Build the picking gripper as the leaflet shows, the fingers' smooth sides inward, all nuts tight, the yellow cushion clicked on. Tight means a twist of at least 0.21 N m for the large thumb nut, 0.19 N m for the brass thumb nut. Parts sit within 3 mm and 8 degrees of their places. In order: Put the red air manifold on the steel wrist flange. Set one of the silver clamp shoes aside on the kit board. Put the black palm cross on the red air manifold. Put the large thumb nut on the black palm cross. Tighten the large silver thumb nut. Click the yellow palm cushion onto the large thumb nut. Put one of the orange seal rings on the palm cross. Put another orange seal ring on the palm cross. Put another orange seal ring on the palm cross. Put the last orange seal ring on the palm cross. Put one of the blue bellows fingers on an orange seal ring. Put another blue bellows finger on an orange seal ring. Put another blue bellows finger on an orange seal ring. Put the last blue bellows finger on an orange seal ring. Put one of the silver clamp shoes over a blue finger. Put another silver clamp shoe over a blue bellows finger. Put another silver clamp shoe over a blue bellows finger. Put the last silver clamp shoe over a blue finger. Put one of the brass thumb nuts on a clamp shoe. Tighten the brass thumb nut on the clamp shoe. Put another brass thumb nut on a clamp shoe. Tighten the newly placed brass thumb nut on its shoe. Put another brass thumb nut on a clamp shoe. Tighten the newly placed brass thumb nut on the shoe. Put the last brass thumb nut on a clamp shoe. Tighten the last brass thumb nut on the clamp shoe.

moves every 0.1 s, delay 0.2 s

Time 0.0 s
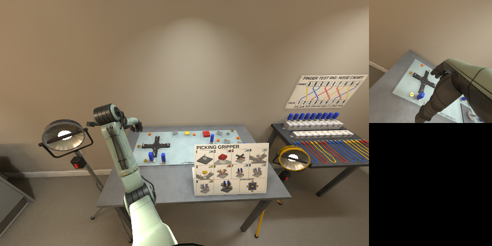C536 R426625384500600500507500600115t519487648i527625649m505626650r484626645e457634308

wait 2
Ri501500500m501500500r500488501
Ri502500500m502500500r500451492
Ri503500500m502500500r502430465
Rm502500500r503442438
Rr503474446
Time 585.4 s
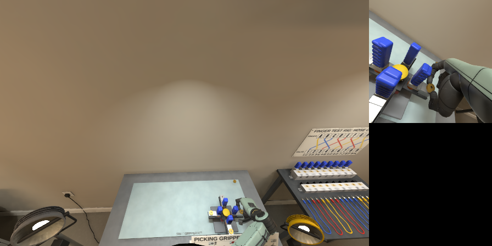C536 R590740335500600500509500600003t511540629i534571631m508554589r487548580e522669257

Rt508501499i495498499
Rt507502499i496498499
Rt503498499i497501499
Rt502498499i498503499
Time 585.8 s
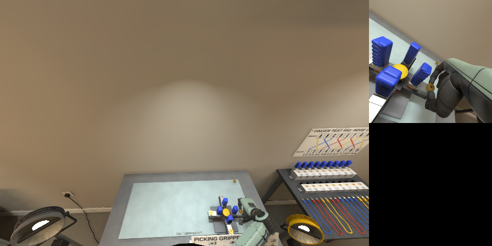C536 R590740335500600500509500600008t519537629i526574631m508554589r487548580e522669257

Rt501497500i499505500
Rt499498500i503504500
Rt493499500i507501500
Rt488501500i512497500
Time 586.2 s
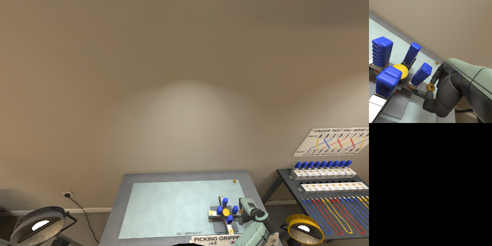C536 R590740335500600500509500600012t522534629i523577631m508554589r487548580e522669256

Rt486504500i512495500
Rt491505500i507494500
Rt498506499i501494499
Rt503506499i497494499
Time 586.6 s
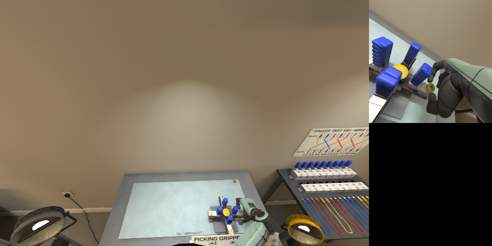C536 R590740335500600500509500600011t510534629i536576631m508554589r487548580e522669257

Rt505506499i496494499
Rt504503500i497497499
Rt504501500i497498499
Rt505500500i497499499
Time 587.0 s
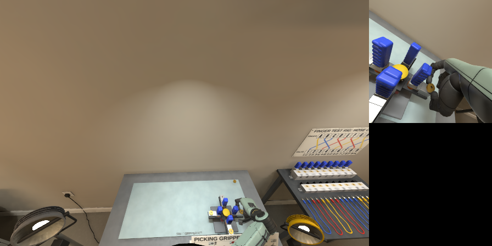C536 R590740335500600500509500600001t509541628i536570630m508554589r487548580e522669257

Rt506500499i496499498
Rt507500499i495499498
Rt508500499i494499499
Rt508501499i494499499
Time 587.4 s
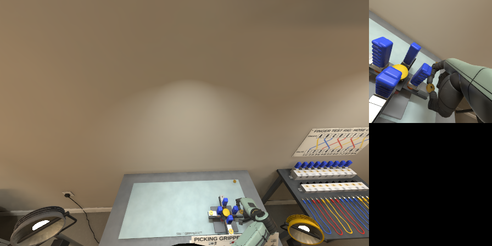C536 R590740335500600500509500600004t512539629i533571631m508554589r487548580e523668257

Rt507501499i495498499
Rt506502499
Rt503501499i499498499
Rt502499499i500502499
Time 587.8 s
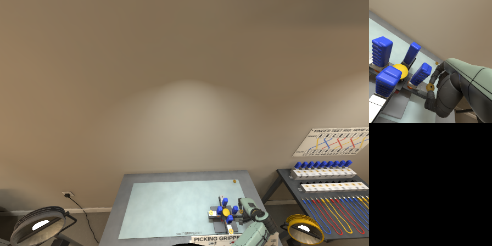C536 R590740335500600500509500600008t520537629i525574631m508554589r487548580e522669257

Rt501497500i500505500
Rt501497500
hold
hold
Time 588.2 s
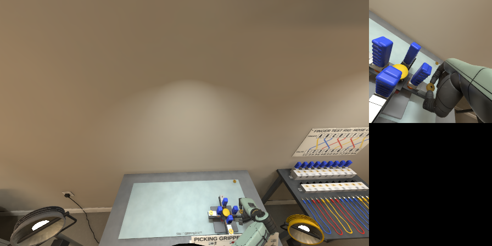C536 R590740335500600500509500600011t522535629i524577630m508554589r487548580e522668257

hold
hold
Rt500499500i499501500
Ri499502500m500499501
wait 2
R500501500
R500501499
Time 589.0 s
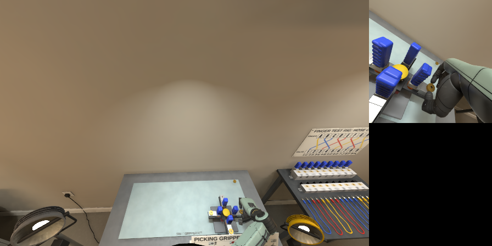C536 R590740335500600500509500600016t523532629i523581631m508553590r487548580e522669257

hold
R500500500
hold
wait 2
Rt500503500i500497500
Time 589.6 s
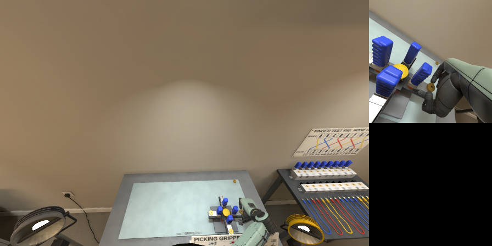C536 R590741335500600500509500600016t523532629i523581631m508553590r487548580e523668257

Rt500505500i501494500
hold
Ri501494500
Rt499497500i500494500
Rt500499499i500498499r500500499
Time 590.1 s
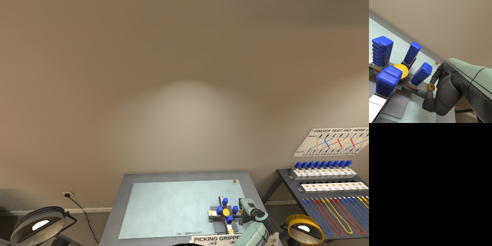C536 R590740335500600500509500600009t523536629i524576631m508553590r487548580e523669257

Rt500501499i500498498m500500496r500500497
Rt500502499r500500496
Rt500503499i500496498m500500496r500500496
Rm500500496r500500497
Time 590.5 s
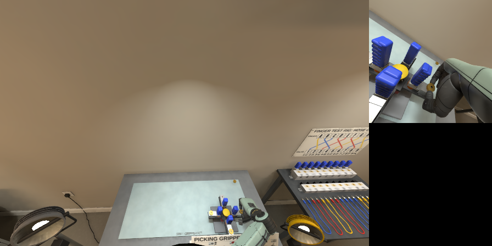C536 R590741335500600500509500600009t522535629i524574631m508553587r487548578e523668256

Rm500500496r500500497
Rm500500496r500501497
hold
Rr500501498
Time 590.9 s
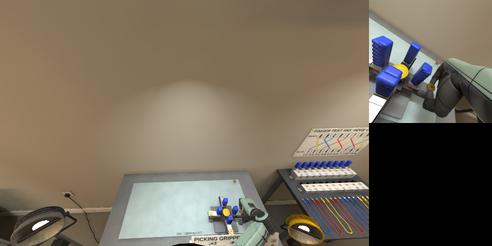C536 R590741335500600500509500600008t522536628i524574631m508553582r487549574e523668256

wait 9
Rt500502499i500499499m500500501r500500501
Rt500499500i500504500m500500503r500500502
Rt499497500i501505500m500500504r500499503
Rt495498500i505503500r500499503
Rt490500500i510499500m500500503r500500503
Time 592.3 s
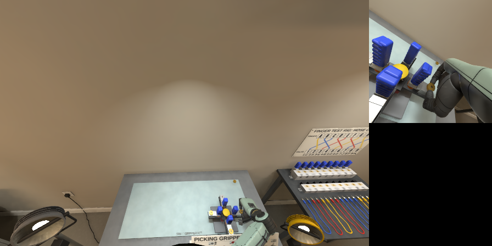C536 R590741335500600500509500600009t522536628i524576631m508553582r487550572e522668257

Rt487503500i512495500
Rt490504500i509494500m500500502r500500502
Rt496505500i504494500m500500502r500500502
Rt501506499i498494499
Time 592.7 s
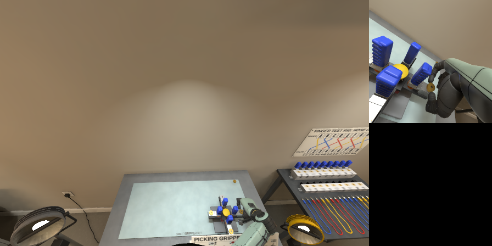C536 R590740335500600500509500600011t512535628i534576631m508553586r487549576e523668256

Rt504507499i496494498
Rt504504500m500501501r500500501
Rt504502500i497497499
Rt504501499i496498499
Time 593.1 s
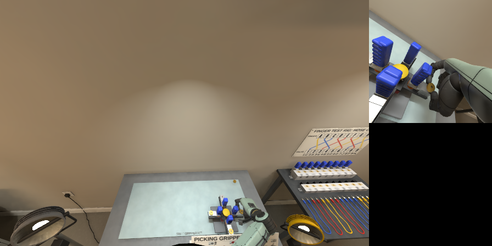C536 R590740335500600500509500600001t509541628i536570630m508553588r487549578e523668257

Rt505500499i495498499
Rt507500499i495498498
Rt508501499i495498498m500500501r500500501
Rt508502499i495498498
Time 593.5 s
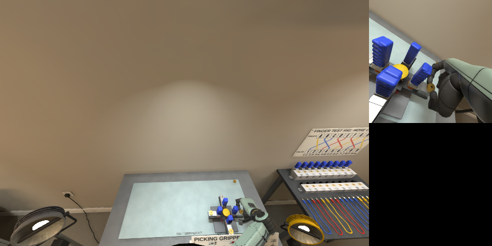C536 R590740335500600500509500600003t512540628i533571631m508554588r487549578e523668257

Rt508502498i495497498
Ri496497498
Rt503499500i497500500
Rt502498500i499503500
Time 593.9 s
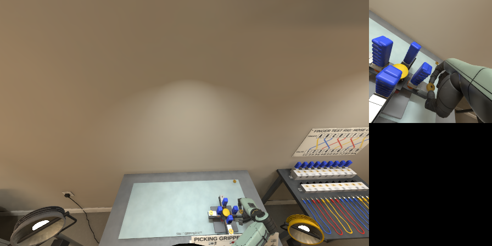C536 R590740335500600500509500600007t519537629i526574631m508554589r487549579e522669257

Rt501497500i500504500
Rt498498499i503503499
Rt492500500i508500500
Rt487502500i512496500
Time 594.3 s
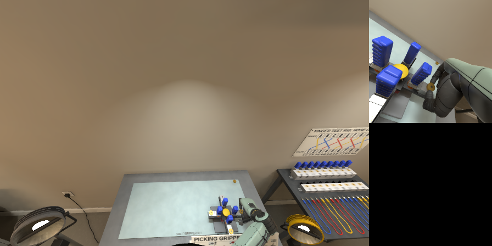C536 R590741335500600500509500600011t522535629i524577631m508554589r487549579e523668257

Rt487504500i511494500
Rt493504500
Rt500505499i500495499
Rt504506499i496494499
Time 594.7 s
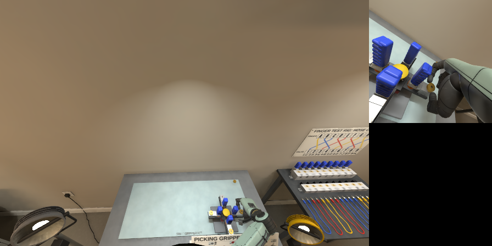C536 R590741335500600500509500600009t510536629i536575631m508554589r487549579e523668257

Rt505506499i496494499
Rt504503500i497496499
Rt504502500i497497499
Rt505501499i496498498
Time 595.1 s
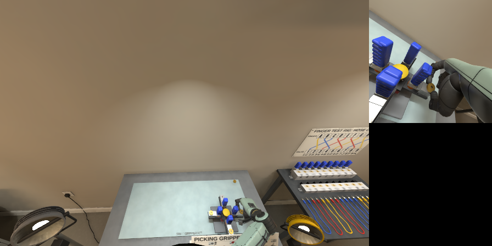C536 R590740335500600500509500600001t510541628i536570631m508554589r487549579e523668257

Rt506500499i495499498
Rt507500499i494499498
Rt508501499i494498498
Rt508502498i495497498
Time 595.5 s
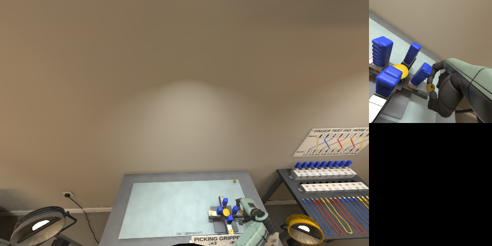C536 R590740335500600500509500600004t513539629i533572631m508554589r487549579e523668257

Rt507502498i496497498
hold
Rt502498500i498502500
Rt501497500i500504500
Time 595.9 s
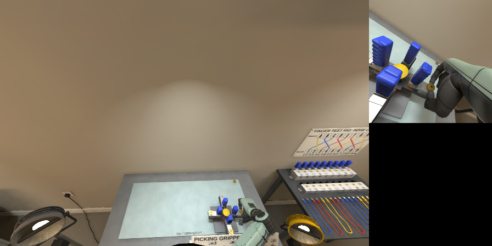C536 R590741335500600500509500600008t520537629i525574631m508554589r487549579e522668257

Rt499497500i501504500
Rt494499500i506501500
Rt489501500i511498500
Rt487503500i512495500
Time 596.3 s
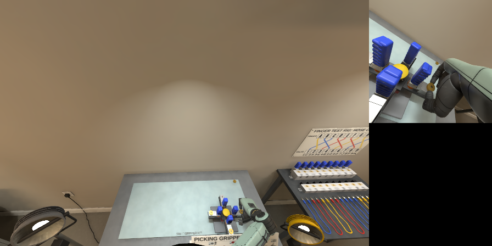C536 R590740335500600500509500600012t522534629i524578631m508554589r487549579e523668257

Rt491504500i508494500
Rt497505499i502494499
Rt503506499i498494498
Rt504507499i496494498
